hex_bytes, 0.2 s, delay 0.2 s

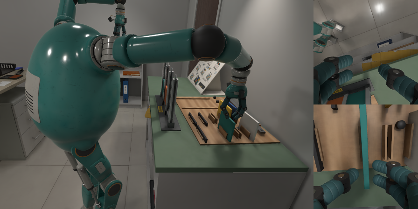R 354 358 748, 5 100 2, 99 -5 13, 18, tips 0 -18 145, 12 17 146, -12 17 147. L -229 123 1303, -1 100 1, 33 0 94, 35, tips 0 27 145, 12 -26 147, -12 -26 147. Base. Camera 482, 3 40 92, 100 -6 0

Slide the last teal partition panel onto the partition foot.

8037FF83A800800800EF58008227FF8007E68008007DA800800800800800800800B79800800800800800800800800800800800800
